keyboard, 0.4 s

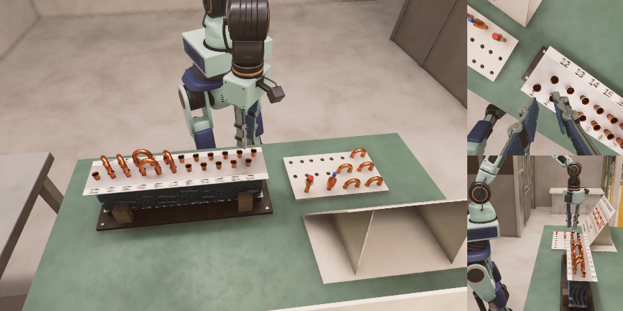R 25 477 510, 0 100 1, -56 1 -83, 27. Base. Camera 713, -1 73 68, 100 1 0

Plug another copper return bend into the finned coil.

> d89 f21 w18 q12
